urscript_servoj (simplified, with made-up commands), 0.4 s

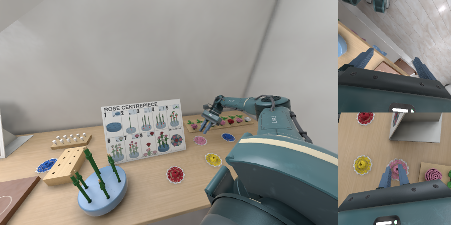R joints 98 83 -122 54 -42 87 -119, 356 -587 79, 10 57 -82, 99 -17 0, 20. L joints 129 78 -112 124 -75 99 -134, 338 331 235, 0 0 -100, 0 100 0, 110. Torso joints 370. Base. Head -43 30. Camera 96 -61 523, 64 -59 -50, -68 -73 0
right: servoj([1.7087, 1.4524, -2.1367, 0.9354, -0.7316, 1.5119, -2.0816])
right: rq_move(209)
left: servoj([2.2456, 1.3671, -1.9476, 2.1669, -1.3011, 1.7330, -2.3442])
left: rq_move(0)
set_torso([0.370])
set_base([0.000, 0.000, 0.0000])
set_head([-0.7464, 0.5194])

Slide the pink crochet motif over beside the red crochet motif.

right: servoj([1.5636, 1.3874, -2.1587, 0.8662, -0.6071, 1.4400, -2.1763])
set_head([-0.7449, 0.5196])
